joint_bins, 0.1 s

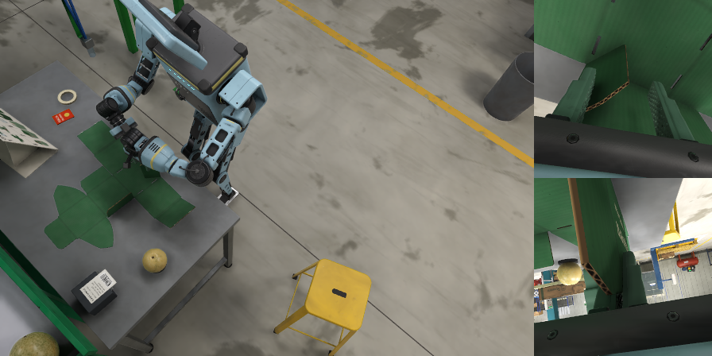R joints 27 18 -17 117 69 -89 130, 380 -66 120, 1 80 -60, -100 2 0, 3. L joints 86 17 -82 99 71 -94 90, 427 25 117, 0 -1 -100, 19 -98 1, 56. Torso joints 480. Base. Camera 772 908 1647, -40 -25 -88, -67 74 9

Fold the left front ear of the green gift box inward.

128 128 128 128 128 128 128 0 128 126 126 133 127 128 126 121 128 128 128 128
